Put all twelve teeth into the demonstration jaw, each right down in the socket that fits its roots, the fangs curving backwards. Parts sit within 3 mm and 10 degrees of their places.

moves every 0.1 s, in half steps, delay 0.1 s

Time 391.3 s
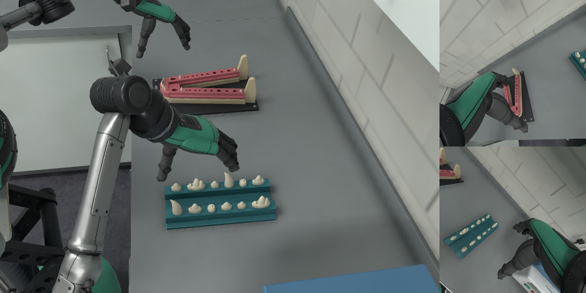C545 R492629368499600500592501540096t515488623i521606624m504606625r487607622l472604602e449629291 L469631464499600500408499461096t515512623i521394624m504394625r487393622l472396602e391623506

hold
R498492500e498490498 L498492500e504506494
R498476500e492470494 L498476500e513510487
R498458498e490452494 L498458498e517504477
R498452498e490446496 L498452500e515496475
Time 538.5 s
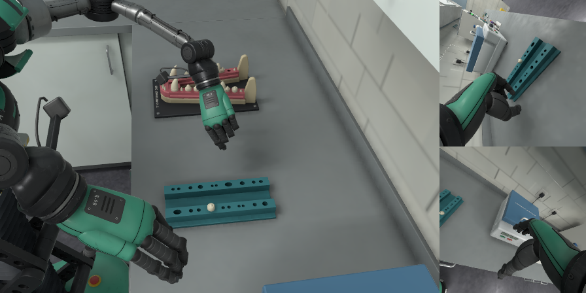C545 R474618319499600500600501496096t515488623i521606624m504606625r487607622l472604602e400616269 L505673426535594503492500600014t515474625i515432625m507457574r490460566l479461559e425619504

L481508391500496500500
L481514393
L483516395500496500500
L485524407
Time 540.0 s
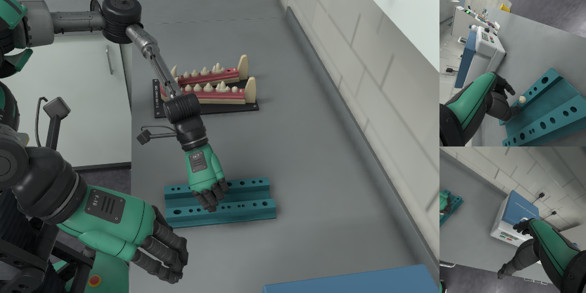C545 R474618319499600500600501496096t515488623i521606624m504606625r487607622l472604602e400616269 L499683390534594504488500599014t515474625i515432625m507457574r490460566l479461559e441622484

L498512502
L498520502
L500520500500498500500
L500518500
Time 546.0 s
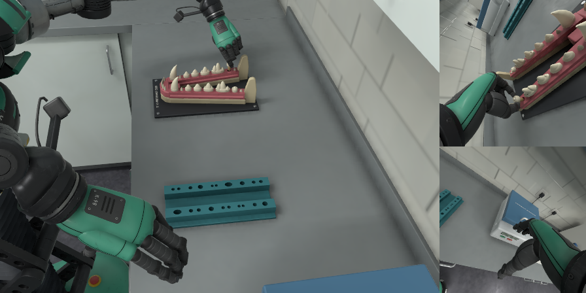C545 R474618319499600500600501496096t515488623i521606624m504606625r487607622l472604602e400616269 L512678523533594509472501596005t515468624i516439625m507456567r490459559l478459554e418620509

L500518500
L500518500
L500516500
L500510500
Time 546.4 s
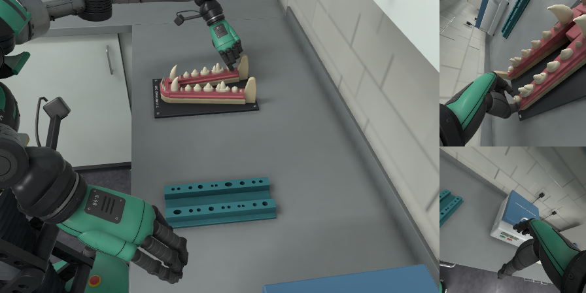C545 R474618319499600500600501496096t515488623i521606624m504606625r487607622l472604602e400616269 L512682523533594509472501596005t515467624i516439625m507456567r490459559l478459554e419622508

hold
L500502500
hold
hold
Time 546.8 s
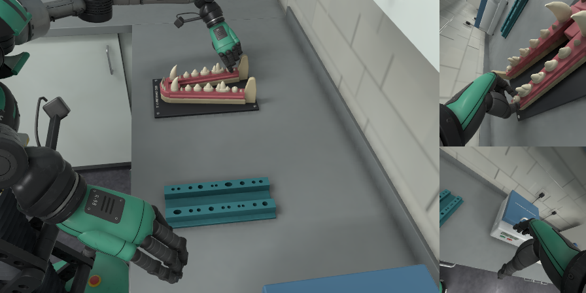C545 R474618319499600500600501496096t515488623i521606624m504606625r487607622l472604602e400616269 L512683522534594509472501596005t515467624i516439625m507456567r490459559l478459554e419622508

Lt501495499i501504499r500499500
Lt500498500i500501500
Lt500501500i500499500r500501500
Lt500501500r500501500
Lt500502500i500498500
L500498500t500503500i499498500
L500488500t500506500i499494500m500500501r500500501l500500501
L498474500t500510500i499489500m500501503r500500503l500500502
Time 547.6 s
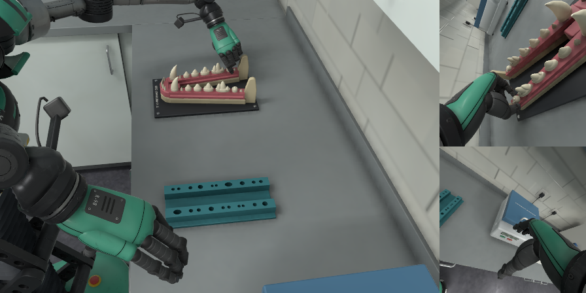C545 R474618319499600500600501496096t515488623i521606624m504606625r487607622l472604602e400616269 L512683522533594509472501596009t515471625i515436626m507456567r490460560l478459554e419622508

L496448498t500514500i500485500m500502504r500500504
L494426496t500516500i500483500m500501504r500500504l500500502e481466517
L486408493t500518500i500483500m499499504r500500502
L479400489t500518500i500483500m499498503r500500502l500500502
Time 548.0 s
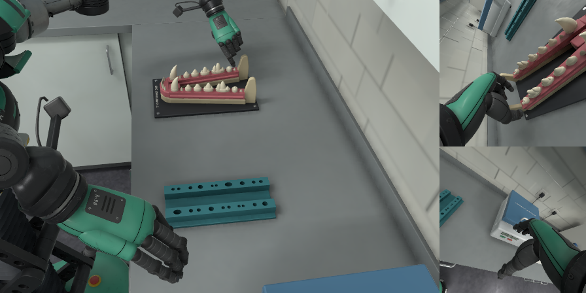C545 R474618319499600500600501496096t515488623i521606624m504606625r487607622l472604602e400616269 L511671522534594509472501596034t515487625i515418626m507458571r490460564l478459556e416618510

L469398484t500518499i500484499m500499502r500500502
L463402480t500516498i500485498
L459416476m500500501l501501501
L457432476l501501502
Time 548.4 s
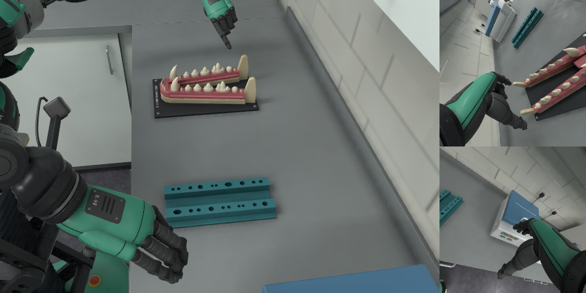C545 R474618319499600500600501496096t515488623i521606624m504606625r487607622l472604602e400616269 L505651519534594509472501596068t515510624i515396624m506456574r490460566l478460558e407612515

L465452480l501501501
L475470487
L488488493
L496496498
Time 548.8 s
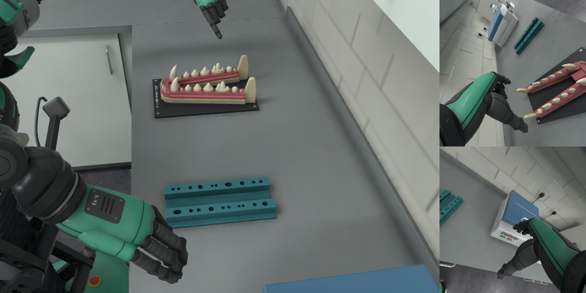C545 R474618319499600500600501496096t515488623i521606624m504606625r487607622l472604602e400616269 L498642515534594509472501596072t515512623i515394624m506456574r490460566l479461559e399610518

hold
hold
hold
hold
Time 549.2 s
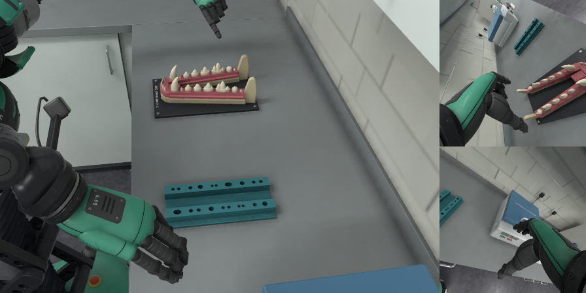C545 R474618319499600500600501496096t515488623i521606624m504606625r487607622l472604602e400616269 L498642515533594509472501596072t515512623i515394624m506456574r490460566l479461559e399610518

hold
hold
hold
hold
